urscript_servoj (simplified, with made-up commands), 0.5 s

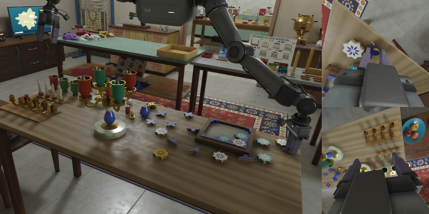R joints 109 92 -102 121 -82 -7 130, 404 -473 357, 31 -3 -95, -19 -98 -3, 94. L joints 32 30 52 31 30 -71 23, 369 722 27, 0 0 -100, 94 33 0, 30. Torso joints 515. Base. Camera 1406 461 605, -86 -28 -42, -33 94 6
right: servoj([1.8990, 1.5988, -1.7740, 2.1184, -1.4259, -0.1265, 2.2748])
right: rq_move(0)
left: servoj([0.5664, 0.5232, 0.9084, 0.5458, 0.5255, -1.2396, 0.4045])
left: rq_move(175)
set_torso([0.515])
set_base([0.000, 0.000, 0.0000])

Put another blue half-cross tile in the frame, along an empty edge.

right: servoj([1.8999, 1.6010, -1.7731, 2.1182, -1.4283, -0.1260, 2.2723])
left: servoj([0.3287, 0.3450, 0.7862, 1.0937, 0.7541, -1.5541, 0.2085])
left: rq_move(185)
set_base([0.000, 0.000, -0.0007])
